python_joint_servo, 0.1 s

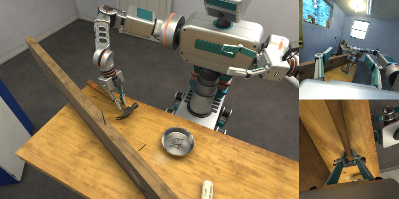R joints -51 122 57 101 -87 82 114, 566 -334 62, 8 29 -95, -97 24 -1, 22. L joints 83 56 -41 127 -86 36 -3, 490 83 432, 34 -94 6, -94 -34 3, 116. Torso joints 232. Camera 1112 93 825, -62 -30 -73, -45 89 1
right.servo_j([-0.890, 2.122, 0.992, 1.766, -1.514, 1.435, 1.992])
right.gripper.move(0.022)
left.servo_j([1.445, 0.986, -0.717, 2.209, -1.500, 0.622, -0.059])
left.gripper.move(0.116)
torso.move(0.232)

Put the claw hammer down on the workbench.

right.servo_j([-0.887, 2.105, 0.911, 1.792, -1.455, 1.302, 2.020])
right.gripper.move(0.000)
left.servo_j([1.456, 0.991, -0.724, 2.212, -1.496, 0.615, -0.055])
